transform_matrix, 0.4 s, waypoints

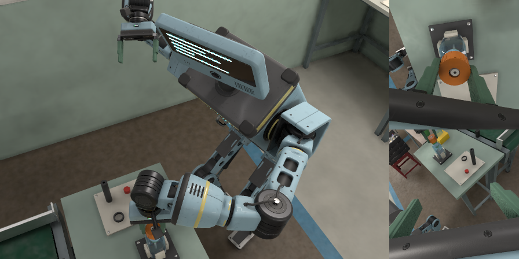R 316 -279 366, 52 60 -60, 68 -72 -13, 110. L 593 165 152, 2 1 -100, 81 -59 1, 43. Base. Camera 822 595 1109, -44 -50 -74, -76 65 1
right matrix: 0.512 0.680 0.524 0.316 0.341 -0.721 0.603 -0.279 0.788 -0.130 -0.601 0.366; gripper: 0.110
left matrix: 0.592 0.806 0.016 0.593 0.806 -0.592 0.006 0.165 0.014 0.009 -1.000 0.152; gripper: 0.043
base: 0.000 0.000 0.000

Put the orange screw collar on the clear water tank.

left matrix: 0.592 0.806 0.015 0.592 0.806 -0.593 0.006 0.164 0.014 0.008 -1.000 0.140; gripper: 0.033
